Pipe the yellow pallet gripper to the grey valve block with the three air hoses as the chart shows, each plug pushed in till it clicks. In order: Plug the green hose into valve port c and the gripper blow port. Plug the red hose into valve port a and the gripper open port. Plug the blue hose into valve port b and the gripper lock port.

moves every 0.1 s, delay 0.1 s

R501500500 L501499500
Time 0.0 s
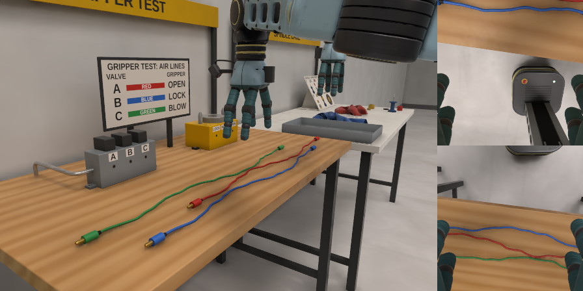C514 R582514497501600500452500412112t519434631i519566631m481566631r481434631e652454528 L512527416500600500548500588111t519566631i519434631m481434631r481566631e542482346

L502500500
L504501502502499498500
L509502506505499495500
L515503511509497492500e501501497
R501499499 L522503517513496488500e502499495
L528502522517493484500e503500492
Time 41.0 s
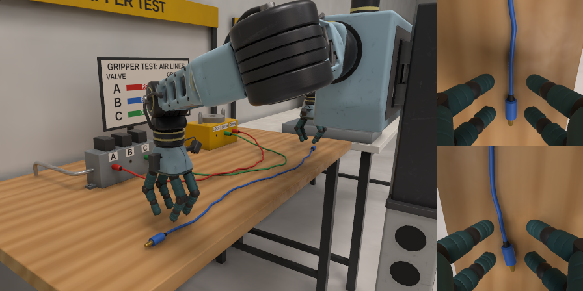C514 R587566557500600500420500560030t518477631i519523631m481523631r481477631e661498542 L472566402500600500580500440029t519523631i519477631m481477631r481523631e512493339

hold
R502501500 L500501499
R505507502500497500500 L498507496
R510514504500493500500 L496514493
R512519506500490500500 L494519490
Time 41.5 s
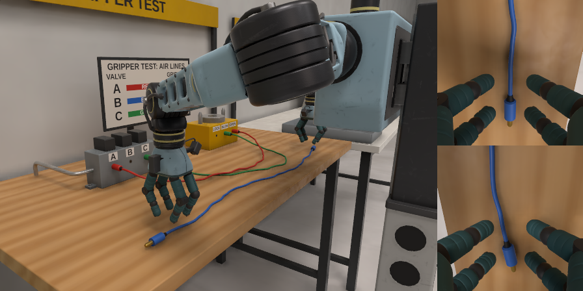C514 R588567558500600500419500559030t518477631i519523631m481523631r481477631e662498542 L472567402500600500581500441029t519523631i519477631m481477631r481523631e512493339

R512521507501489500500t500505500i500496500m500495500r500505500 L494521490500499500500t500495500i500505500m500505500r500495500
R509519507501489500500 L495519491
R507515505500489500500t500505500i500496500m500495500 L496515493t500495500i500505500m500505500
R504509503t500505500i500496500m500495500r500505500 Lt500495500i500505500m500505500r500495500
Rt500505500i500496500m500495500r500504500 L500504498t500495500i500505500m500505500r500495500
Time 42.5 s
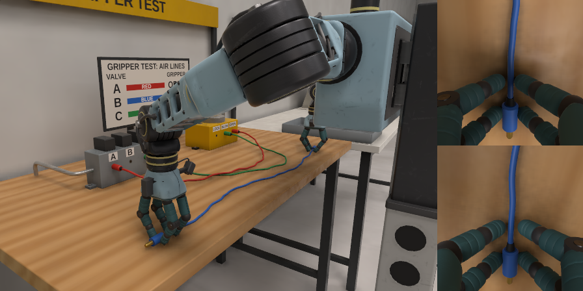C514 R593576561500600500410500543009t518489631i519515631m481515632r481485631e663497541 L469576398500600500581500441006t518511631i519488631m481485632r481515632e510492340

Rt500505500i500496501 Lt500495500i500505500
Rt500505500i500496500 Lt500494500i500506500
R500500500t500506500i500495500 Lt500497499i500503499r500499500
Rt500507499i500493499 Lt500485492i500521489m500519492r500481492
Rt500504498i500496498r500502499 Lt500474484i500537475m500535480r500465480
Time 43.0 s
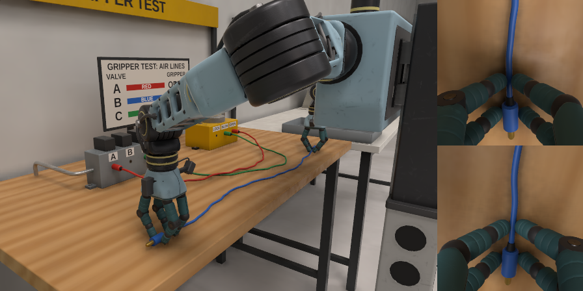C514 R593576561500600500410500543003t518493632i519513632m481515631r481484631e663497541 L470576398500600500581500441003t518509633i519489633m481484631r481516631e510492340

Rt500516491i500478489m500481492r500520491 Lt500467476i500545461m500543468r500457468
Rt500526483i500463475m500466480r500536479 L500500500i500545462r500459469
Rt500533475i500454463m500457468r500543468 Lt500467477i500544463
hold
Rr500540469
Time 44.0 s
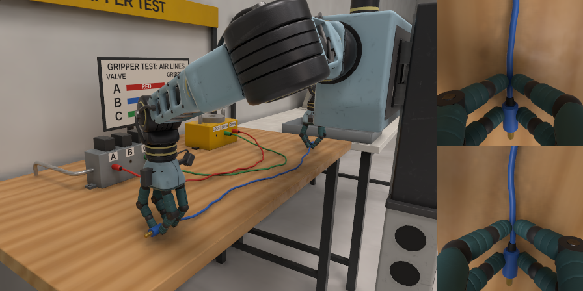C514 R590570561500600500409499541001t518494632i519511631m481513630r481488630e662497541 L469570400500600500580500440001t518508632i519491632m481488630r481513630e510492340

R454464497500477500500 L489464544500526500500
R441474496500471499500 L485473557500533500500
R432485496500467500500 L482485566500537500500
R429493495500466500500t500533476 L482493569500538500500
R428497494500466500500e425479529 L483498569501538500500e449493556
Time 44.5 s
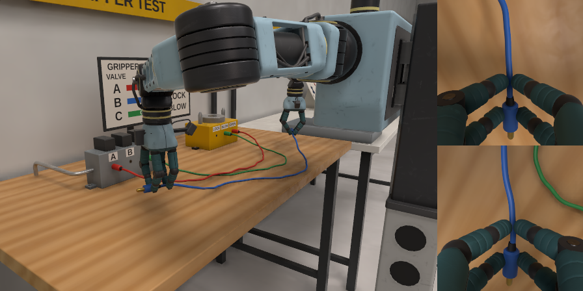C514 R568558560501600500400501504000t518494632i519511631m481513630r481488630e646491555 L463558422500600499548499412001t519508632i519491632m481488630r481513630e495491350

R429499493500466501500e424482521 L484499569501539500500e456492561
R429499493500466501500e424484512 L484499568501539501500e461492563
R429500494500466502500e427491505 L484500568501538501500
R429502497500466502500e428495498 L482502568501538501500
R432506499500466502500 L479505564501538500500
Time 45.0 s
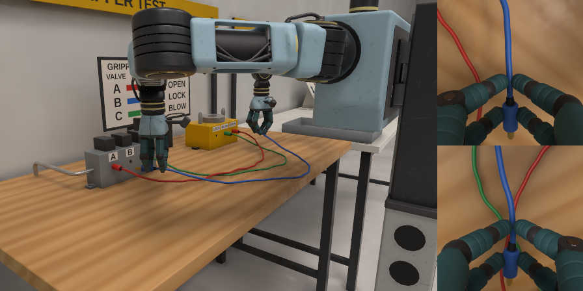C514 R536558559501600500411501454000t518495632i519511631m481513630r481488630e613484565 L456558452501600499492499400001t519508632i519491632m481488630r481513630e476488377

R440511504500466501500 L478510555501539500500
R452514507500468501500 L478514543502536501500
R466515509501473502500 L480515529502530501500
R479513509501481502500 L485513517501522501500
R490508506501489502500 L492508507
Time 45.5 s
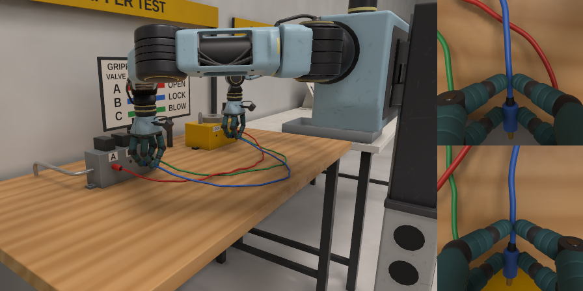C514 R513563561501600499441500419000t518495632i519511631m481513630r481488630e588486562 L447563473501600499443500418001t519508632i519491632m481488630r481513630e471491401

L497504502501505501500
R501501501 L499501499
hold
hold
hold
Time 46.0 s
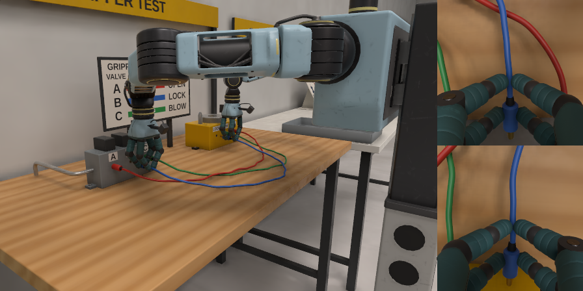C514 R512565563500600500447500415000t519495632i519511631m481513630r481488630e586488561 L446565474500600500437500422001t519508632i519491632m481488630r481513630e471492404

hold
R500499501500501500500 L500499501
R498499502 L498499502500499501500
R496499503500501500500 L497499504500498500500
R496500504500501500500 L496499505500497500500
R496500504500501500500 L496499505
R496499504 L496499504
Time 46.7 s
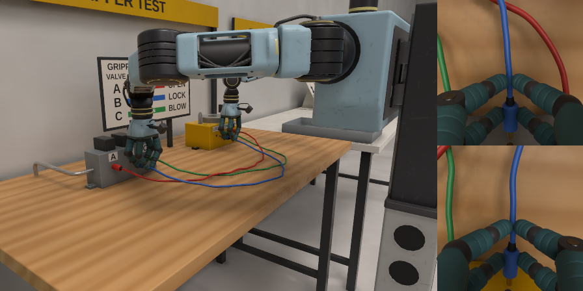C514 R511565564500600500446500416000t519495632i519511631m481513630r481488630e585489560 L444565475500600500438500421001t519508632i519491632m481488630r481513630e472493406

R496499503 L496499503
R495499503 L496499503
R495499503 L496499503
R495499503 L496500503
R496499503 L496500502
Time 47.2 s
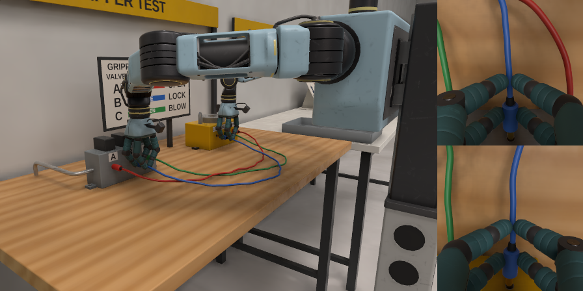C514 R508565566500600500445500416000t519495632i519511631m481513630r481488630e582489559 L442565477500600500439500421001t519508632i519491632m481488630r481513630e472493408

R496499503 L496499503
R495500503 L495499503
R494500504 L494500504
R494500505 L493500504
R494499505 L493500504
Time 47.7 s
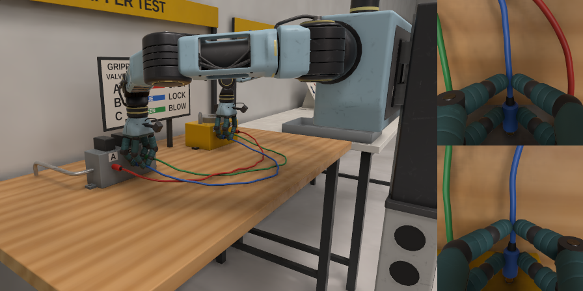C514 R506565567500600499445500416000t519495632i519511631m481514630r481488630e580490558 L440565479500600500439500421001t519508632i519491632m481488630r481513630e472494411

R493499505 L493500505
R492500506 L492501506
R491500507 L491501506
R490500507 L490501506
R491500507 L492501505
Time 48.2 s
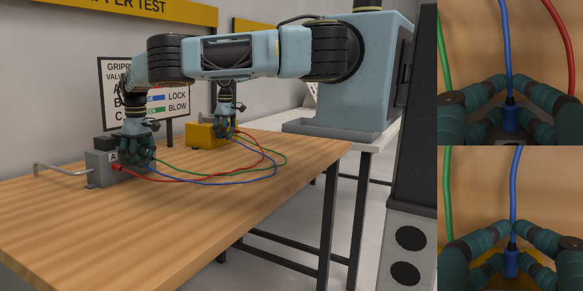C514 R505565568501600499445500416000t519495632i519511631m481514630r481488630e577491557 L439564480501600500439500421001t519508632i519491632m481488630r481513630e473494414

hold
R493501505
hold
hold
R496501503e501495501 L495500503
R499500501 L498500501
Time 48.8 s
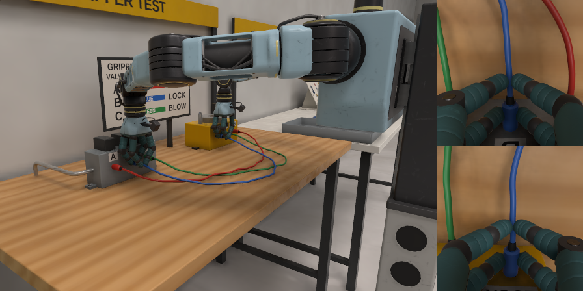C514 R504565569501600499445500416000t519495632i519511631m481514630r481488630e576492556 L439564480501600500439500421001t519508632i519491632m481488630r481513630e473495415

R501500500 L500500500
R502500499 L502500499
R503500498 L503499498
L503499498
R503499498
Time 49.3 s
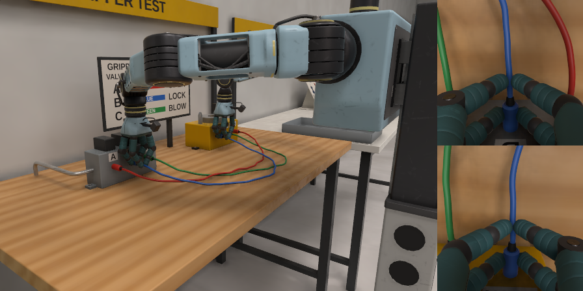C514 R505565568500600500445500416000t519495632i519511631m481514630r481488630e578490557 L439564480500600500439500421001t519508632i519491632m481488630r481513630e472494412

hold
hold
hold
R502499499t500529480i500459469m500461473r500537474 Lt500471480i500540468m500537473r500462473
Rt500512491i500477486m500477488r500521489 Lt500487491i500522486m500521489r500478489
Rt500491498i500502498m500500499r500498499 Lt500507498i500497498m500499499r500501499
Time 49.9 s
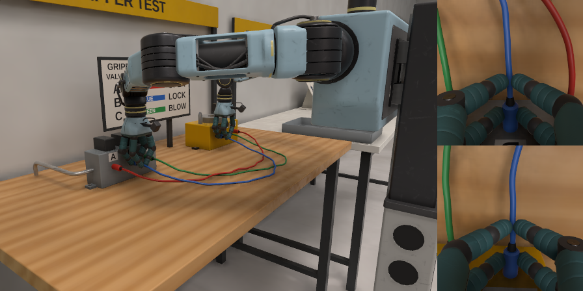C514 R505565568500600500445500416000t519495632i519511631m481514630r481488630e579489558 L439564480500600500439500420001t519508632i519491632m481488630r481513630e472494411

R502499499t500483499i500511499m500509500r500489501 Lt500514500i500487500m500490501r500509501
Rt500483500i500514500m500510500r500489501 Lt500515500i500484500m500489501r500510501
Ri500513501m500510501r500489501 Lt500510501m500489501r500510501
Rt500496501i500505501m500504501r500496501 Lt500503500i500494500m500495500r500505500
Rt500501500 Li500499500m500499500r500501500
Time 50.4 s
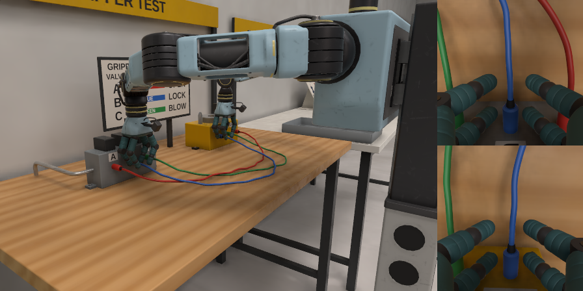C514 R505565568500600500445500416029t519477631i519522631m481522631r481478631e579489558 L440564479500600500439500420029t519523631i519478631m481478631r481522631e472494411

Rm500499500r500501500 Lt500499500i500501500
Rt500501500
L501499499m500501500r500499500
hold
R501499499 L501499499
L502499499
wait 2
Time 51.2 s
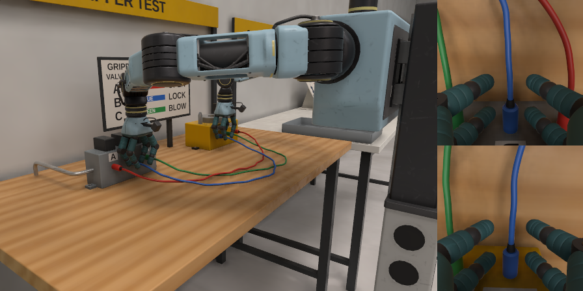C514 R505565568500600500445500416030t519477631i519523631m481523631r481477631e579489558 L440564479500600500439500420029t519523631i519477631m481477631r481523631e472494411

hold
R505484497 L504484497e499490498
R510468494 L509467493
R521451487 L519451486
R532443480e533471511 L530443478
R541444474e539473511 L539444472
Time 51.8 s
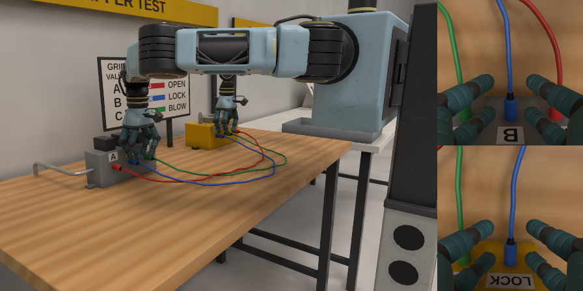C514 R506558567500600500445500416029t519477631i519523631m481523631r481477631e584485560 L441558478500600500439500421029t519523631i519477631m481477631r481523631e472489406

R545451472e541478509 L542451469
R540463475e534485506 L538463472
R532473481 L530473478
R519485488 L518485486
hold
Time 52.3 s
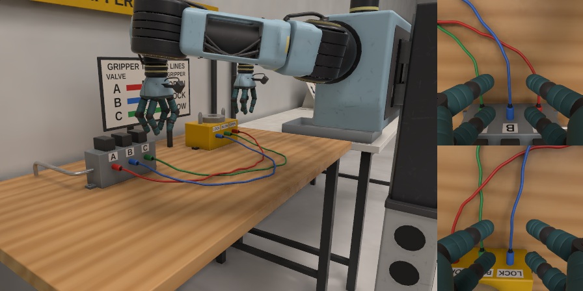C514 R524536556499600501445500416029t519477631i519523631m481523631r481477631e601476563 L458536466499600501439500421029t519523631i519477631m481477631r481523631e473481390

R503498498 L503498498
hold
hold
hold
L501499499
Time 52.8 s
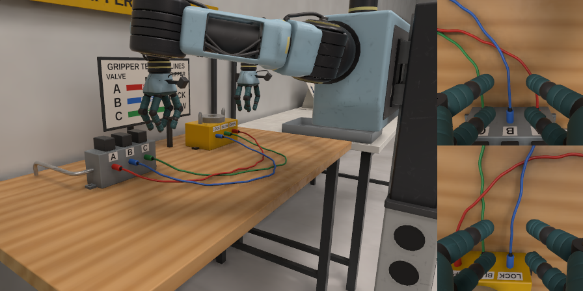C514 R526535554500600500445500416029t519477631i519523631m481523631r481477631e602475563 L460534464500600500439500421029t519523631i519477631m481477631r481523631e473480388

hold
hold
hold
hold
hold
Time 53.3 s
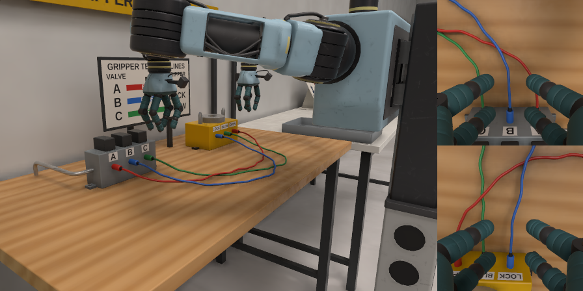C514 R526535554500600500445500416029t519477631i519523631m481523631r481477631e602475563 L460534464500600500439500421029t519523631i519477631m481477631r481523631e473480388

hold
hold
hold
hold
hold
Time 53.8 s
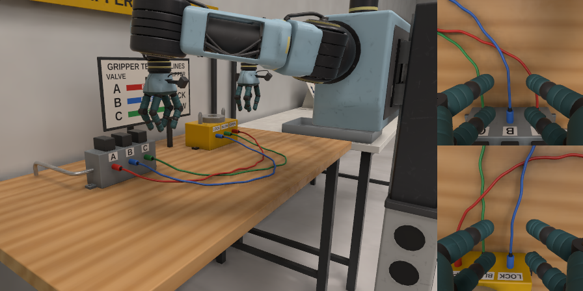C514 R526535554500600500445500416029t519477631i519523631m481523631r481477631e602475563 L460534464500600500439500421029t519523631i519477631m481477631r481523631e473480388

done
